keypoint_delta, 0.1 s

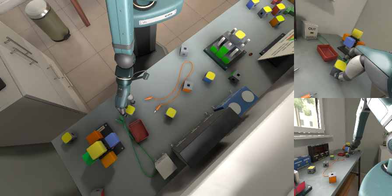R -94 605 106, 20 92 -34, -49 -21 -85, 25, tips 15 18 125, 15 72 125, 6 44 74. Camera 639, -2 97 26, 100 2 0

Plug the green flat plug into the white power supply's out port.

R500500500492496486508503514t500504500i500498500m500500500
